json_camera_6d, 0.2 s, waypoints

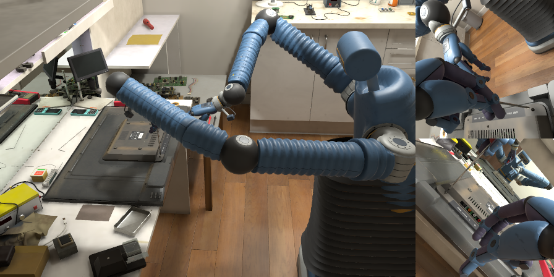R -57 -16 1697, -32 82 48, -95 -25 -19, 35, tips 15 17 144, 24 66 142, 7 66 142, -8 32 70. L -210 -36 1557, -5 74 67, -91 24 -33, 0, tips 17 -51 143, 24 -36 140, 6 -46 142, -9 -36 58. Camera 952, -3 -85 -52
{"right": {"position": [-0.057, -0.016, 1.697], "rotation": [0.036, 0.520, -0.854, -0.948, -0.252, -0.193], "gripper": 0.035, "thumb": [0.015, 0.017, 0.144], "index": [0.024, 0.066, 0.142], "middle": [0.007, 0.066, 0.142], "ring": [-0.008, 0.032, 0.070]}, "left": {"position": [-0.210, -0.036, 1.557], "rotation": [0.404, 0.628, -0.665, -0.914, 0.238, -0.330], "gripper": 0.000, "thumb": [0.017, -0.051, 0.143], "index": [0.024, -0.036, 0.140], "middle": [0.006, -0.046, 0.142], "ring": [-0.009, -0.036, 0.058]}}

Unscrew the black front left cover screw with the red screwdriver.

{"right": {"position": [-0.057, -0.016, 1.697], "rotation": [0.035, 0.521, -0.853, -0.948, -0.252, -0.193], "gripper": 0.035, "thumb": [0.015, 0.017, 0.144], "index": [0.024, 0.066, 0.142], "middle": [0.007, 0.066, 0.142], "ring": [-0.008, 0.031, 0.070]}, "left": {"position": [-0.210, -0.038, 1.561], "rotation": [0.274, 0.646, -0.712, -0.961, 0.166, -0.219], "gripper": 0.000, "thumb": [0.016, -0.075, 0.134], "index": [0.018, -0.028, 0.135], "middle": [0.004, -0.025, 0.130], "ring": [-0.009, -0.036, 0.058]}}
